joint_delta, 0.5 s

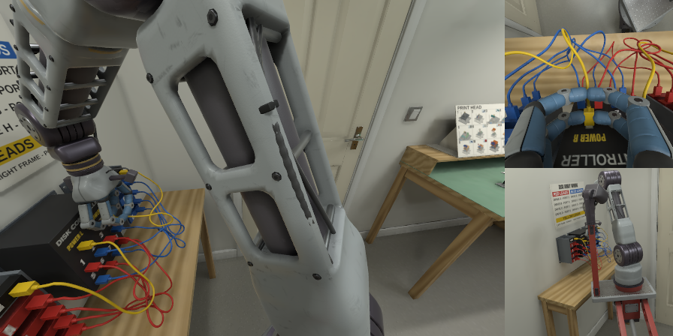R joints -22 18 104 -2 60 -125, 743 180 1070, -3 -4 -100, -84 54 0, 0, tips 19 -8 132, 18 4 131, -18 13 130, -18 -13 130. Torso joints 419. Base. Camera 276 131 1414, 65 -56 -51, -65 -76 0

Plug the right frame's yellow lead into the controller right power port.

R492512482501505508501t500519485i500473477m500475482r500527480 B500500500
